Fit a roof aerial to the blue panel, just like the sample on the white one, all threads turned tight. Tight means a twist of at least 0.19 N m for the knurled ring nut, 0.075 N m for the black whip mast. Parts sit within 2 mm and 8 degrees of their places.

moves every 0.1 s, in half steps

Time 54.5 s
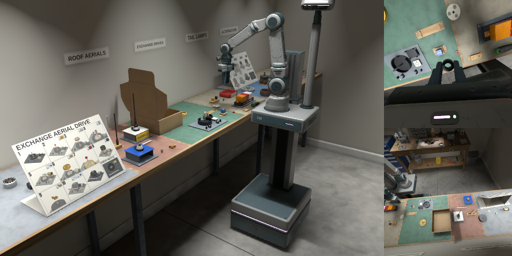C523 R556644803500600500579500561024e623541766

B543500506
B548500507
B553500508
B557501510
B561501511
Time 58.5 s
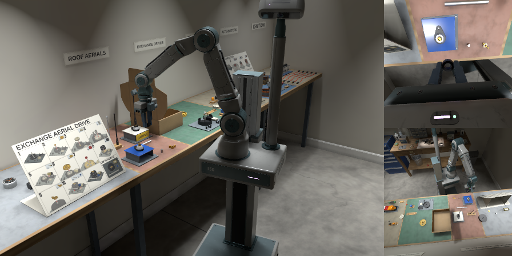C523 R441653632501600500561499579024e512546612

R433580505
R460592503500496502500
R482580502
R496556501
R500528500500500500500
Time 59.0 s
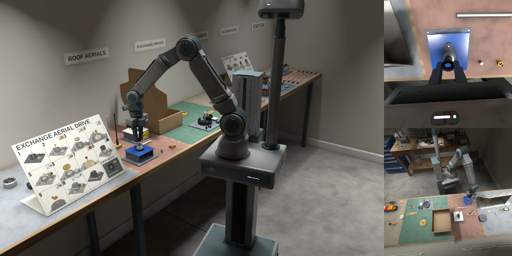C523 R431673633500600500559500581024e496555616

hold
hold
hold
R504502501
R505506503
R505510503
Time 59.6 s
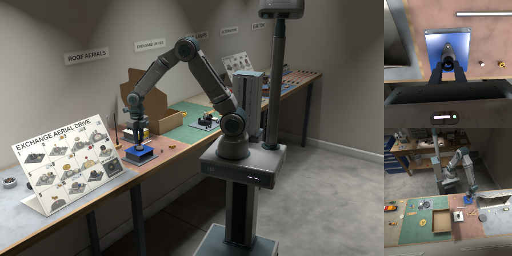C523 R432675633500600500559500581024e495556617

R502512501
R502512500
R500510500
R500508500
R500508500
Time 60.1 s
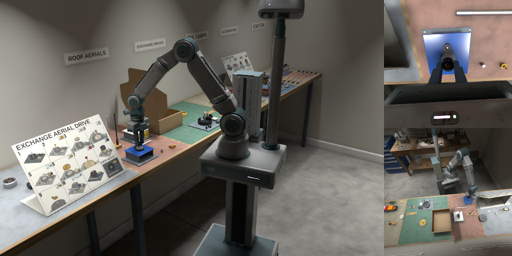C523 R432678633500600500559499581024e493557617

R500508500
R500506500
hold
hold
R500504500500546500500
R500502498500592500500
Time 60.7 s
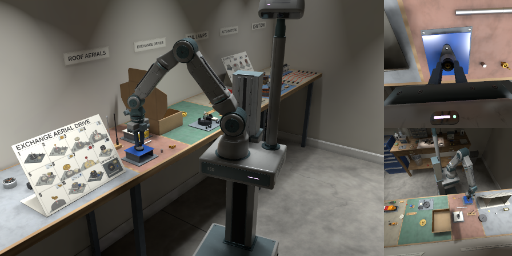C523 R432678633500600500560500580024e493557617

R500502498500616500500
R500502498500618500500
R500502498500618500500
R500502498498616500500
R500502500498616500500
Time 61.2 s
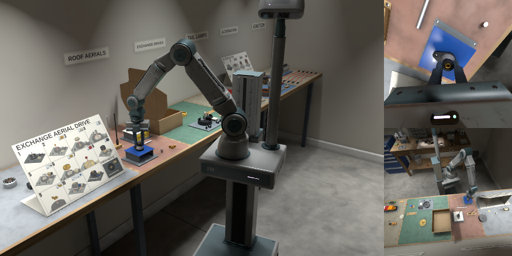C523 R432678633501600500598500481024e490558608

R500502500498616500500
R500502500500618500500
R500502500500618500500
R500502500498616500500
R500502498498616500500e486514458
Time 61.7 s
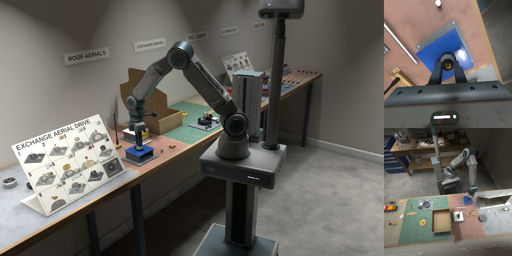C523 R432678634500600500534500406024e487560600

R501502498498618500500
R501502498498618500500
R501502498498616500500
R501502498498616499500
R501502498498616499500
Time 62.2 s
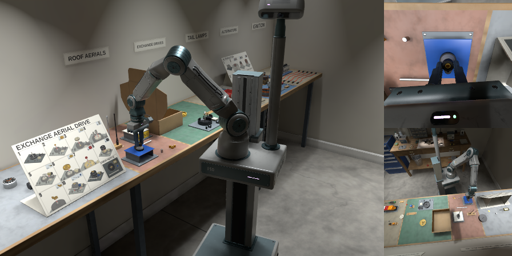C523 R432678634500600500436500423024e484564590

R501502498498616500500
R501502496498616500500e485526454
R501502496498618500500
R501502496498618500500
R501502496498616500500
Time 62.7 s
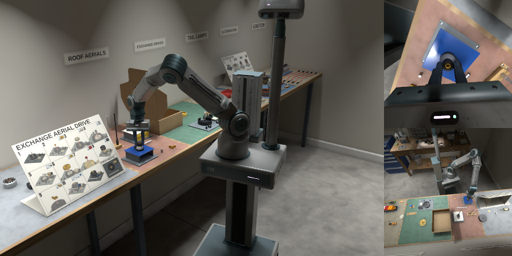C523 R432678634500600501401500516024e480571579

R501502494499616502500
R501502494499616502500e486538456
R501502494498616500500
R501502494498616500500
R501502494498616500500
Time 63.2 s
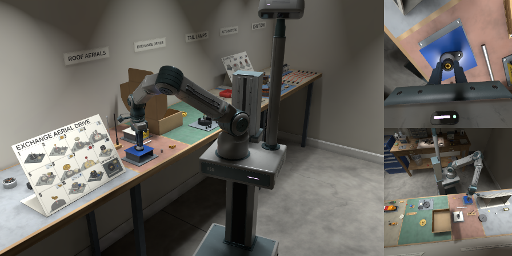C523 R433678634500600501463499593024e477580569

R501502494498618500500
R499502494500618500500e486544466
R499502494498608500500
R499502494498570500500
hold
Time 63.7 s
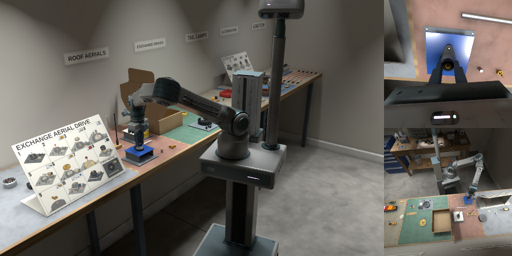C523 R432678634500600501551499586024e474588562

hold
hold
R500500500500500500500
hold
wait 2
R500500498500500500510
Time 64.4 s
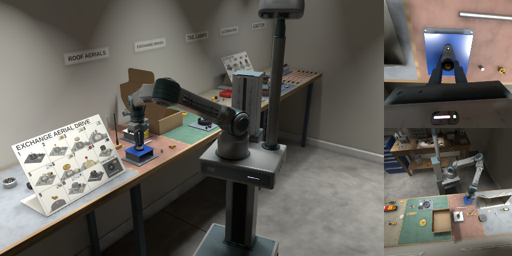C523 R432678634500600501553499585024e474589562

R500500498500500500509
hold
hold
R500500500500494500500
R500498498500478500500
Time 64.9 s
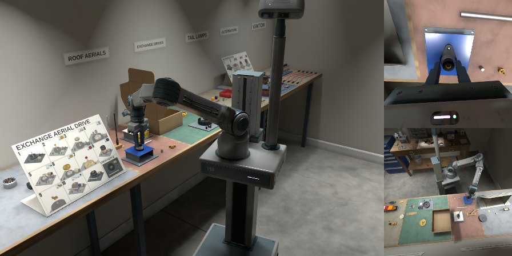C523 R432678634500600501550499587033e474588562

R498496499500456500500
R498498500500424500500
R498500500500402500500
R500500500500392500500e512466526
R502498500500390500500
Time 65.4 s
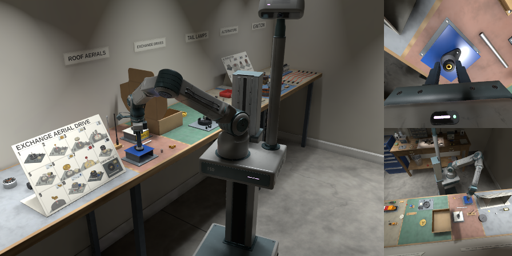C523 R432678634500600501486499599033e476581567

R502498500500390500500
R500498502500390500500
R499500502502390500500
R498500500502390500500
R500500498500390500500e512470534
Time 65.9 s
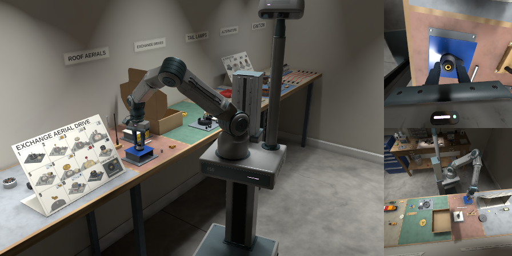C523 R432678633500600501406500534033e480572576

R502500500500390500500
R500500502500390500500
R500498500500390500500
R500498500500390500500
R500500500500390500500
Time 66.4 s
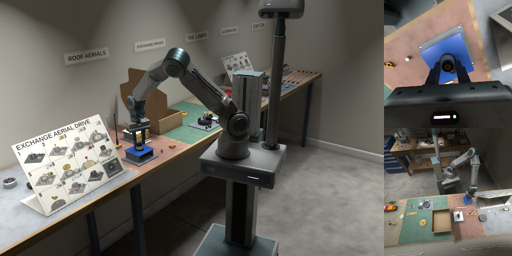C523 R432678633500600500414500449033e484565586

R500500500500390500500
R500500500500390500500
R502500500502390500500
R500500500500390500500e511488530
R500500500500390500500
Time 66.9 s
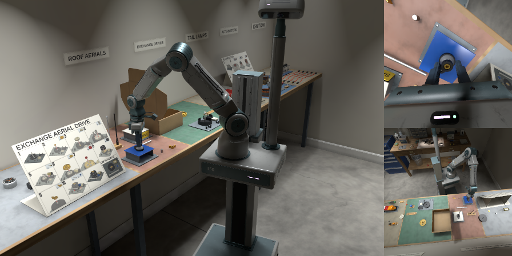C523 R432678633500600499496499400033e487561596

R500498502500390500500
R502498501500390500500
R502500500500390500500
R500500500500390502500
R500500500502390501500
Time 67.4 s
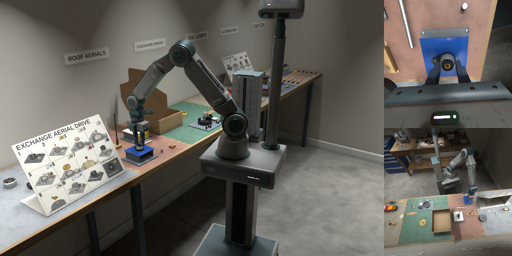C523 R432678633500600499581499441033e489559605

R500500500502392500500
R500500500502392500500
R500500502500390500500
R500500502500390500500
R500500500500390500500
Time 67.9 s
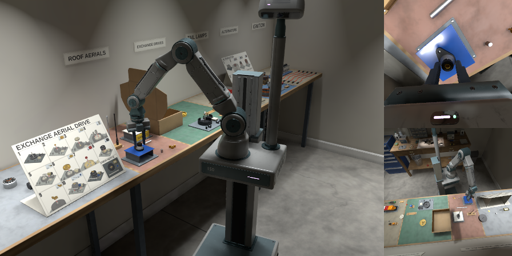C523 R432678634500600500594500534033e492557614

R500500498500390500500
R502500500500390500500
R500500502502406500500e510502541
R500500500502448500500
R500500500500484500500
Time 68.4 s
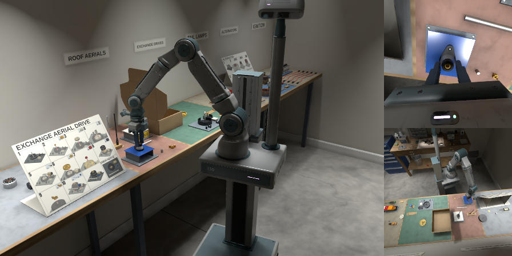C523 R432678634500600501538499592033e494557622

hold
R500500500500500500467
hold
hold
hold
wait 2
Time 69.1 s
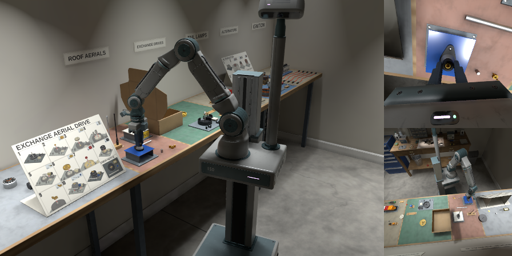C523 R432678633500600501538499593025e494557622

R500500500500546500500e501502504
R500500500498590500500
R500500500498612500500
R500500500500612500500
R500500500500614500500
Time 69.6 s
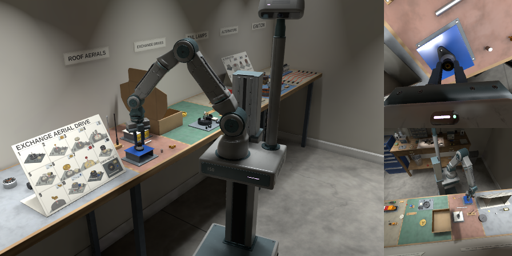C523 R432678633501600500589499546025e493558619

R500500500500614500500
R500500500500614500500
R500500500500612500500
R502500500498612500500
R502500500498612500500
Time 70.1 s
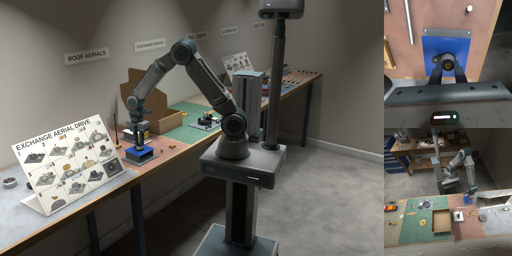C523 R432678633500600499580499441025e491558611

R502500500500614500500
R502500500500614500500
R502498500500612500500
R501498498500612500500
R501498498500614500500
